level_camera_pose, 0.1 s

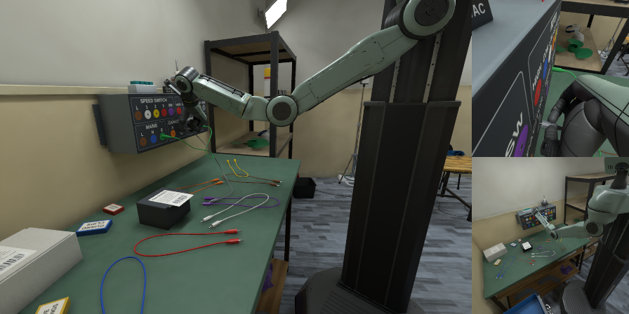R -228 152 925, -47 87 12, 50 15 85, 0, tips 21 43 128, 24 67 132, 8 54 76, -14 52 67. Base. Camera 1173, -1 28 96, 100 3 0
R443538481453587512550515585000t500500500i500500500m500500500r500500500 B500500500

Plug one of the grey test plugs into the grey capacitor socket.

R441538482453587512550515585001t505523486i506476483
